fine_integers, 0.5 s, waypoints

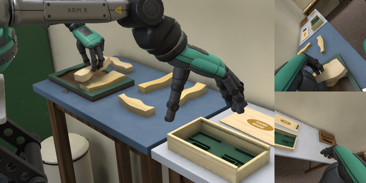R 413 -420 269, 0 0 -100, 100 0 0, 96, tips 15 -12 123, 21 106 124, 4 106 125, -13 107 122, -28 104 102. L 346 359 86, 8 2 -100, -50 87 -2, 19, tips 15 -29 124, 24 -62 126, 6 -63 125, -10 -43 56, -22 -42 51. Base. Camera 132 -1086 638, 22 88 -41, 96 -28 -8
41263,-41990,26919,-22208,-22207,-17,9600,1494,-1203,12306,2111,10564,12424,395,10632,12533,-1255,10667,12163,-2815,10435,10224,34648,35870,8563,-7939,29571,29,1885,1477,-2894,12417,2407,-6219,12559,577,-6341,12467,-1042,-4338,5554,-2204,-4178,5053,0,0,0

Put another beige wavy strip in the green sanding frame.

41298,-41983,26902,-22210,-22210,-1,9600,1492,-1200,12307,2112,10562,12425,393,10631,12533,-1256,10666,12164,-2816,10434,10224,33768,40971,6710,-4440,30300,42,404,1696,-4844,11829,2189,-5168,12149,539,-5504,12124,-1065,-4368,5541,-2131,-4096,5124,-12,23,1
